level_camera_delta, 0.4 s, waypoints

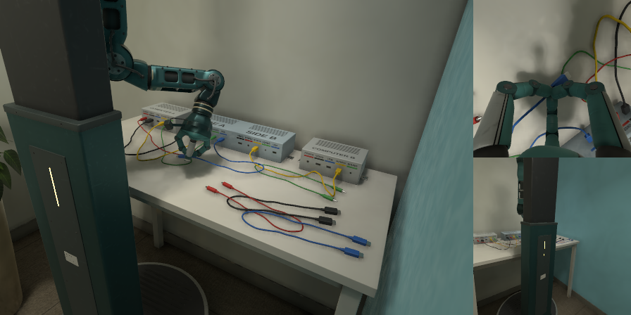R -132 411 855, -28 95 16, 2 -16 99, 1, tips 0 -10 136, 6 3 133, -9 5 136. Base. Camera 454, 2 43 90, 100 -5 0

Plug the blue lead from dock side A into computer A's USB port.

R476474541508511491499t500506496i495497497m508495494 B500500500
